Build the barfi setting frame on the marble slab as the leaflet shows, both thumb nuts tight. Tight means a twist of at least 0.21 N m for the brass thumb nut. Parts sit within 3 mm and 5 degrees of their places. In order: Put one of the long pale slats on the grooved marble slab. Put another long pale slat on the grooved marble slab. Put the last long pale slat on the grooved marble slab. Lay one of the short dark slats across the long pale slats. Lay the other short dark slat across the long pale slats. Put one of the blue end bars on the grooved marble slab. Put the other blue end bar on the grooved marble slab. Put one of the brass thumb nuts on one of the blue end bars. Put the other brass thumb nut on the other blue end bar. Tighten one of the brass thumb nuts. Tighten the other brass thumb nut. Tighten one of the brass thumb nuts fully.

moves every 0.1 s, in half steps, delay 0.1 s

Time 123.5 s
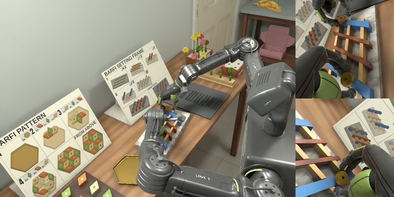C536 R512711526501600500400501504036t515522624i524572625m506572625r490541565l478540558e607650548 L498712477499600500517500402036t515478624i524428626m507428625r490460565l478461559e496648379

R500500500500426502500r500499501 L502498498500426500500e526454529
R500498498500424500500 L502498498500424500500e508496534
R498498498500424500500l501499501 L500496498500422500500e505508541
R498498498500420500500 L500496498500420500500
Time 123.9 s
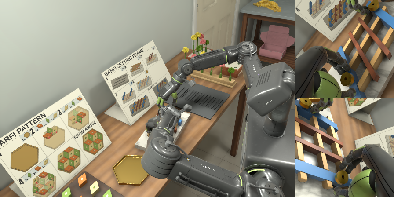C536 R511712527501600500412501452036t515522624i524572625m506572625r490540566l478540559e604655550 L498711477500600500567500426036t515478624i524428626m507428625r490460566l479461559e500643386

R500498498500410500500 L502498498500410502500
R500496498498402500500 L502498500500402502500e532500585
R498498498498396500500 L504498501500396502500e517544588
R497498495500392502500 L504498501500394500500e507584588
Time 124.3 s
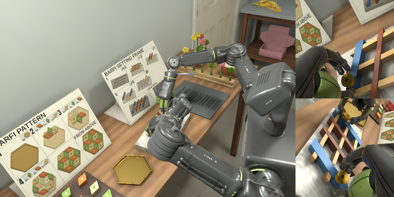C536 R511712528501600500465501406036t515522624i524572625m506572625r490540566l479539560e589655549 L498711478499600501599501487036t515478624i524428626m507428625r490460566l479461559e504645402

R497498493500392500500 L502500498498394498500e518578586
R501498494500402500500t500505500i500496500m500496500 L503502496498400498500t500496500i500506500m500505500
R503498496500436500500 L507500497498434500500
R502498498500470498500m500496500 L507498497498470500500i500506500m500505500
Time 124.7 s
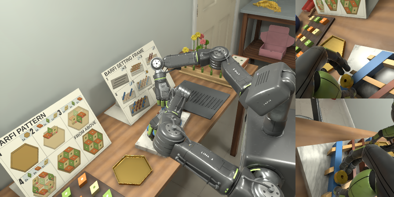C536 R511712527500600499531500405030t515525624i524570625m506569625r490540566l479539560e572655543 L498712478500600500586500551029t516476624i524432626m507431625r490460566l479461559e509656416

R502496498502490498500t500504500i500496500m500496500 L505498497500490500500t499496500i500506500m500505500
Rt500504500m500496500 Li500502500m500505500
Ri500496500m500496500 Lt500497500m500501500
Rt500504500i500501500m500495500 Lt500496500
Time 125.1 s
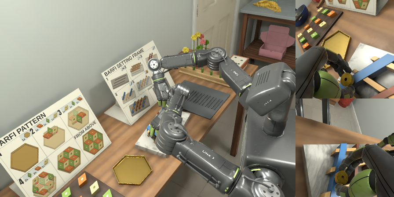C536 R511712527500600500535500406022t515529624i524567625m506564625r490540566l479539560e571655542 L498712478500600500583500555023t515472624i524434626m507434626r490460566l479461559e509657417

Rt500501500i499500500m501500500 L502498498t500498500i499504499m500503499
Rt500507498i499496499m500497499r500500499l500500499 Lt501492498i499508498m499507498r500500498l500500498
R500500498500528500500t501508498i499494499m500496498r500500497l500500497 L500498498500528500500t501487496i498512497m499510497r500500497
R502498498502572500500t500507498m500496498l501500497 L501498496500572500500t501485495l501500497
R506496499502600502500t500508498m500496498r500500497 L503498496500600500500t501484495i498511497m500509497r500500497l501499497
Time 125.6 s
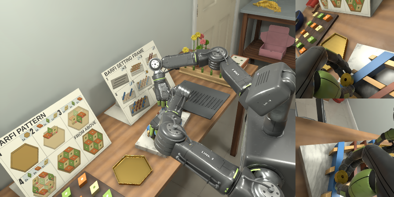C536 R511712527501600501511501401020t515530624i524566625m506564625r490540564l479539557e577655545 L498712478500600500594501533020t515471624i524437626m506437625r490460563l479461557e506655412

R506496499500608502500t502510497i499494498r500500497l501501498 L503496496500608498500m500508497r500500497e449510416
R504496499500610502500t503511497m500494498l500500498 L501496496500608498500l500500498
R505496497500608500500t504513496i499493498m500493497r500500497l500500498 L501498496502606498500r500500497l500500498
R505496497500600502500t504514496i499492498r500500497l500500498e577490503 L501496496502600500500e468518415
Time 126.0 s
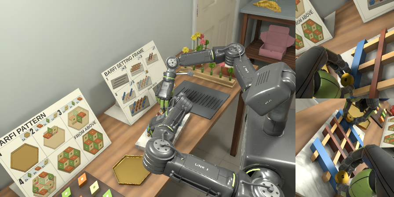C536 R511712527501600500436501423019t514531624i524566625m506564625r490540561l479539555e598655550 L498712478500600500589500455019t515471624i524437626m506437625r490460560l479461555e496658393

R503496496500588502500m499493497l500501498 L501496496502588500500r500499497l500499498
R503494496502580502500t504514496r500501498l500501498e539466488 L501498496500580498500
R503496496502576500500r500501498l500501498 L499496496500574498500
R503494496502570500500 L499496496502568498500t500484495r499499499l500499498
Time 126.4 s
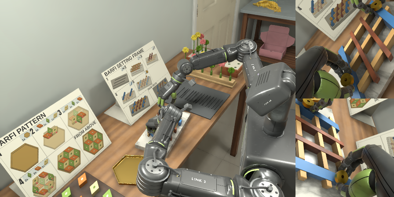C536 R512712527501600500404501474018t514531624i524566625m506563624r491540558l479540552e607648548 L498712478499600500547500412019t516471624i524436626m506437625r490459557l479460553e492663381

R503494496502568502500 L498496498502566498500
R501496496502568502500t504514496r499501499l500501499e483434469 L498496498500566498500
R501496494502568500500e475460480 L498496498500568498500t499484495r500499499
R501496494502568500500e472492495 L498496498500568498500
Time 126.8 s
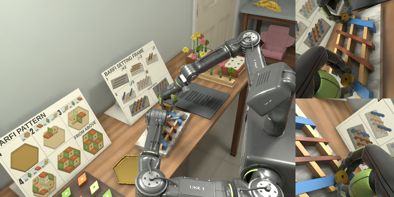C536 R512712527500600500403501523018t514531624i524566625m505563624r490541557l478542551e604636542 L498712478499600500499500400019t516471624i524436626m506437625r490458557l478459551e491670378

R501496496502572500500r500502499e462500498 L498496498500570498500e502524527
R499494496500582500500 L498498500500580498500
R499496494502590500500e419460464 L498496500500590498500
R497496493502600500500e407484472 L498496500500600498500
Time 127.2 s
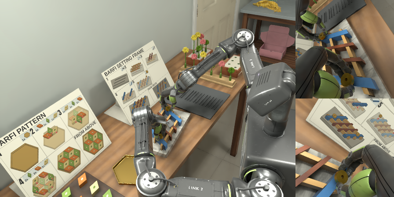C536 R512712526500600499433501574018t515531624i524566625m505563624r490543556l478542551e592632538 L498712477500600500443500418019t516471624i524436626m506437625r490458556l478459551e492676386

R497496495502606500500e405518486 L500498500500606500500
R497496495502606500500e407526484 L500498500500606500500e547470616
R497496495502602500500e414524479 L500500502498602498500e562452622
R497496495500570500500 L500498502498570500500t498484495m500506497r500499499l500499500
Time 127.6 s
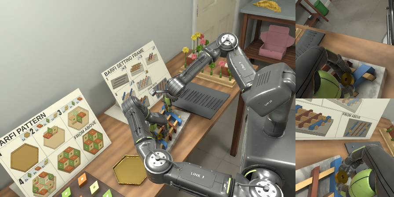C536 R512712526500600500503500600018t514531624i524566625m505563624r490543556l478542551e573636534 L498712478501600501402501481019t516471624i524436626m506437625r490458556l478459551e501671409

R497496495500530500500 L500496500500530500500
hold
hold
R496496497500496500500t505513496m500495498 L502498500498496500500t497486496m500506498
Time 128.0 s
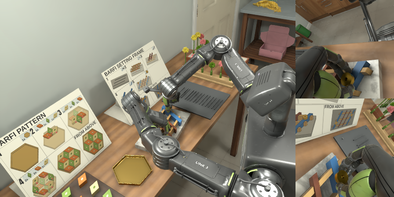C536 R512712526500600500517500599018t514531624i524566625m505563624r490543556l478542551e570637533 L498712478501600501400501494019t516470624i524436626m506437625r490457556l478458551e504670414

R496496499500488500500t502506498i499497499m500498499 L500498500498488500500t499494498i499505498m500503499
R496496499500454500500t500499500i500501500m500501500 L500498498500454500500t500501500i500499500m500499500e465498443
R498496500500418498500t500498500i500503500m500503500e565514537 L500498498500416500500t500503500i500497500m500497500
R500496498500398498500t500496500i500505500m500505500 L501496496498396500500t501504500i500495500m500495500e449494382
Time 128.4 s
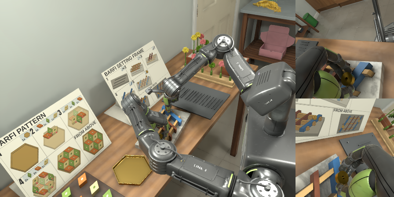C536 R511712526500600500485500599023t514528624i524567625m505565625r490543556l478542551e577637537 L498712478500600501407500463023t515472624i524434626m506435625r490457556l478458551e498670403

R502496498500392500500t501493500i500505500m501507500r500499502l500499501 L503496494498392498500t501508500i499492499m500492500r500501502l500501501
R504494499500394500500t501493500i500503500r500498506l501498505 L505494495500392498500t500505500i499493499r500502506l501503503e476462403
R506496501500398500500t501494500r500499505l500499504 L505496497500396498500i500497499r500502505l501502506e493436422
R504498501500408500500t500498500r500499503l500499503 L503496496500406498500i500501500m500499500r500503505l501501504e509416449
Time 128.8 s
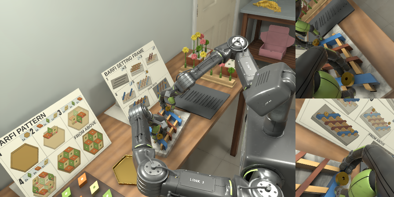C536 R511712526501600500419501559035t515521624i524572625m506572625r490541560l479540554e598647547 L498712478499600500460500408036t515478624i523426625m506428625r490459560l478460554e493662382

R504500501500420500500r500498503l500500502e556534514 L501498496500418500500r500502504l500500502
R500498500500424500500t500501500r500498504 L501498496500422500500l500500502
R500496500500428500500 L501498496502428500500r500500502
R500498500498430500500l500500502 L501500496502430500500r500500502
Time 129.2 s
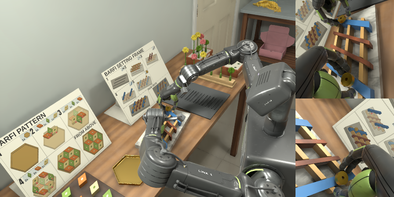C536 R512712527501600500400501505036t515521624i524572625m506572625r490539564l478540556e607654550 L498712477500600500517500401035t515478624i524428625m506428625r490461564l478460557e499642380

R500498500498432500500r500501501 L503498496500430500500r500499501l500500502e541440535
R500498500500428500500r500501501 L502498498500426500500r500499501e521480534
R500498498500422500500r500501501l501500501 L500498498500422500500r500499501e512500539
R500498498500418500500 L500498498500418500500
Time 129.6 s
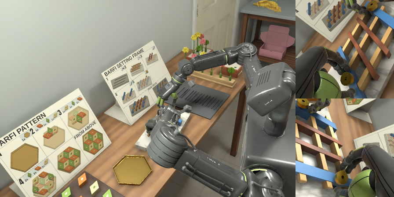C536 R511712527501600500411501454036t515522624i524572625m506572625r490540565l478540558e605657550 L498712477500600500565500424035t515478624i524428625m506428625r490460565l478460559e505635387

R500498498500410500500 L502496500500410502500
R501498496498402500500l500499501 L502496500500402502500l501501501e521516579
R499498496498394502500e409488485 L504498501500396502500e497562579
R497498495500394502500 L502500498500394500500e488592579
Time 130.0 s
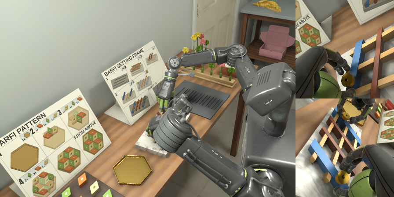C536 R511712527500600500463500407035t515522624i524572625m506572625r490540566l479539559e590656549 L498711478499600501599501484035t515478624i524428625m506428625r490460566l479461560e508639402

R499498496500392500500 L502498498500392500500e496606581
R501498496500400498500t500504500i500496500m500496500 L504500499498398500500t500497500i500505500m501505500e511596577
R503498496500432500500 L507502497498430498500
R502498498500466500500t500504500i500496500 L507500497498466498500t500497501i500505500
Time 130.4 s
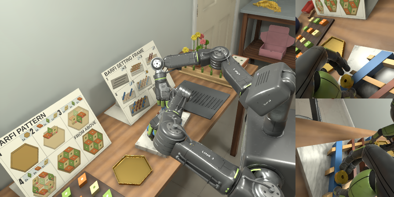C536 R511712527500600499530499405030t515524624i524569625m506569625r490540566l479539559e572655543 L498712478499600500586501551030t515476624i524432625m507431625r490460566l479461560e509656416

R504498499502488498500t500504500i500496500m500496500 Lt500497501i500505500m500505500
Ri500496500 Lt500497500i500505500m500505500
R500498498502500500500t500503500i500496500m500496500 L501498496500500500500t500495500i500502500m499500500
R500498498t500503500i500501500m500496500 Lt500495500i500499500m500499500
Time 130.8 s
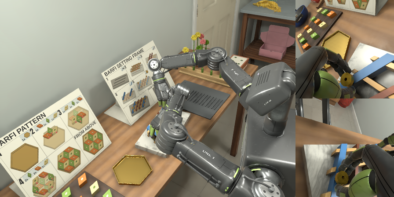C536 R511712527500600500535500406024t515527624i524566625m506566625r490540566l479539559e571655542 L498712478500600500584501555023t515473624i524436626m507434626r490460566l479461560e509656417

Rt499500500i500499500m500501500
R500498498500508500500t500506499i499496499m500498499r500500499l500500499 L502498498500506500500t500498499i500504499m500504499l500500499
R502498498500546500500t501511497i499493498m500496498r500500497l501500497 L501498496500544500500t500495498i499508498m500507498r500500497l500500498
R502498498502586500500t501508498i499495499 L499498496500586500500t500493498i499509498l501500497
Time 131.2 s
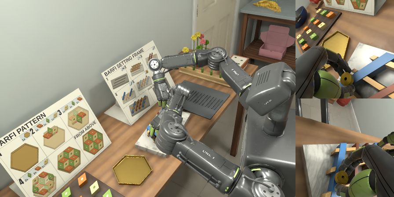C536 R511712527500600500522500402022t515529624i524565625m506565625r490540565l479539558e574655544 L498712478500600500590501543021t516471624i524436625m506435625r490460565l479461559e508656414

R502496498502606500500t501509498i499494499r500500497l501501497 L503498494500606498500t500490497m500506498r500500497e451500421
R502496498502610500500t502510497i499493498m500495498r500500497l501501497 L503498494500608498500t500488496r500500497l501499497e448518412
R502496498500608502500t502511497m500494498 L501498496502608498500t500486496i499507498m499506498r500500497
R502496498500604502500t502513496i499492497m500493497r500500497l500500498 L501496496502604498500t499484495i498509497m499507497l500500498
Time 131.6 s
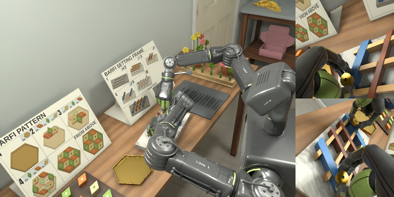C536 R511712527501600500446501416021t515530624i524565625m506565625r490540561l479540555e595655549 L498712478500600500594500466020t517471624i524437625m506436625r490460561l479460555e497658396

R502496498502594502500t502514496i498492498r500500497l500500498 L499496496500594500500r500500497l500500498
R502494498502584502500l500500498 L499496496502584500500l500500498e481518436
R502494498500580502500t503514496r500501498l500501498e536474492 L499496496502578498500r500499497l500499498
R502494498500576502500 L499496496500574498500
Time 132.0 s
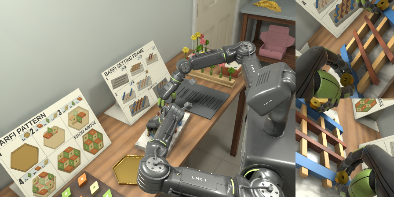C536 R512712527500600500406500466020t515530624i524565625m506565624r491540558l479540552e606652549 L498712478499600500554500416019t517470624i523437625m506436625r491460559l479460553e493662382

R502494498502572500500 L498496498500570498500
R502496498502570500500i499491497m500494498r499501499l500501499 L498496498502570498500t499486495r499499499l500499499
R501496496500572500500t501511497i499492498m500495499e481460482 L496496497502572498500
R501496496500574500500t501508498i499493498m500496499r499501499e471486493 L496496499502572498500
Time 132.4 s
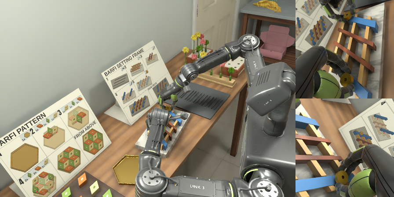C536 R512712527500600500402500518020t515530624i524565625m506565625r490541557l478541551e605642545 L498712477499600500503500400019t516470624i523437625m506436625r490459557l479459552e491669378

R501496496502576500500t501509497r500501499e460496497 L498496500500574498500t498486496r500499499l500499499e500530522
R501496496502584500500t502511497i498493498m500494498 L498496500500582498500
R499496496500590502500t502514496i498491497m500493497r500501499 L498496500500590500500
R499496496500598502500e408452456 L496496499500598498500
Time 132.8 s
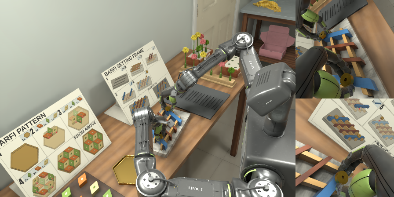C536 R512712526500600500430500572020t515530624i524565625m506565625r490542556l478542551e593636541 L498712477499600500446500416019t516471624i523437625m506436625r490458556l478458551e492676386

R499496496500604500500t503514496e403480463 L498496502500604498500
R497496495500606500500e405510474 L500498502500606498500e544474613
R499496496500604500500 L500498502500602498500e559452618
R499496496500576500500t502507498i499496499m500497499 L500496502500576500500t499493498i500504499m500503499
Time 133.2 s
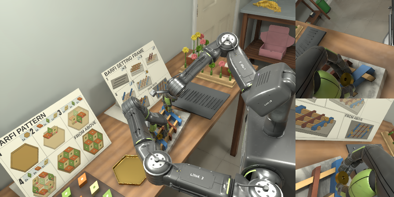C536 R512712526500600500500500600020t514530624i524564625m506565625r490543556l478542551e574635534 L498712477501600500403500477019t517470624i524437625m506436625r490458556l478458551e500672408

Rt501500500i500501500m500499500e473504489 Lt499500500i500501500m500500501
R501496496498484500500t500498500i500502500m500502500 L502498500500484500500t499503500i500498500m500498500
R500496498498436500500t500495500i500504500m500504500 L502498500500436500500t499505500i499497500m500496500e458500424
R502496498498406500500t500493500i500506500m500506500r500499502l500499502 L501498496500406500500t499506500i499494499m500494499r500501502l500501501
